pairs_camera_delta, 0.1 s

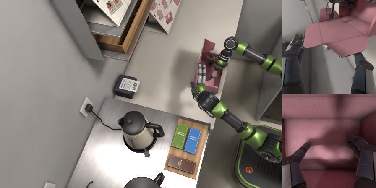R 429 -145 1544, -24 32 92, 23 -90 37, 100, tips 0 -59 145, 12 57 147, -12 59 146. L 299 -101 1331, 0 -80 60, -19 59 79, 126, tips 0 76 145, 12 -74 147, -12 -74 146. Base. Camera 1386, -16 -44 -88

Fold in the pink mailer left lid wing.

R: position x=+3 y=+7 z=+14 rotation rx=+0.5 ry=+0.6 rz=-0.2 grip=-2 thumb thumb_x=+0 thumb_y=+1 thumb_z=+1 index index_x=+0 index_y=+0 index_z=+0 middle middle_x=+0 middle_y=-3 middle_z=+2 | L: position x=+29 y=-6 z=-2 rotation rx=-0.1 ry=-0.2 rz=-0.5 thumb thumb_x=+0 thumb_y=+0 thumb_z=+0 index index_x=+0 index_y=+1 index_z=+0 middle middle_x=+0 middle_y=+0 middle_z=+0 | base forward=+0 left=+0 turn_left=+0.0
